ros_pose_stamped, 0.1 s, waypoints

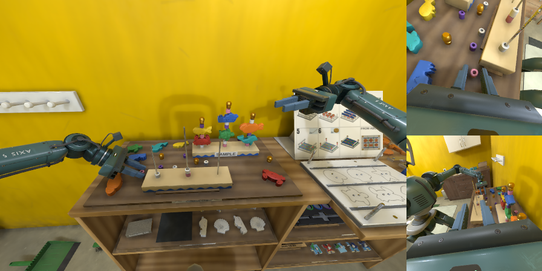R 511 -270 272, -14 98 -16, 99 14 1, 27. L 500 211 29, 12 -72 -68, -98 -17 0, 29. Base. Camera 119 -5 410, 86 -4 -52, -5 -100 0
right_pose: {position: {x: 0.5111, y: -0.2702, z: 0.2724}, orientation: {x: -0.495, y: -0.578, z: -0.428, w: 0.488}}
right_gripper: {position: 0.0274}
left_pose: {position: {x: 0.4999, y: 0.2108, z: 0.0294}, orientation: {x: 0.702, y: -0.589, z: 0.306, w: 0.259}}
left_gripper: {position: 0.0293}
base: {forward: 0.0000, left: 0.0000, turn_left: 0.000}

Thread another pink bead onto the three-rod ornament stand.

right_pose: {position: {x: 0.5108, y: -0.2705, z: 0.2723}, orientation: {x: -0.497, y: -0.576, z: -0.427, w: 0.489}}
left_pose: {position: {x: 0.4999, y: 0.2102, z: 0.0302}, orientation: {x: 0.699, y: -0.588, z: 0.312, w: 0.261}}
left_gripper: {position: 0.0249}
base: {forward: 0.0003, left: 0.0000, turn_left: 0.000}
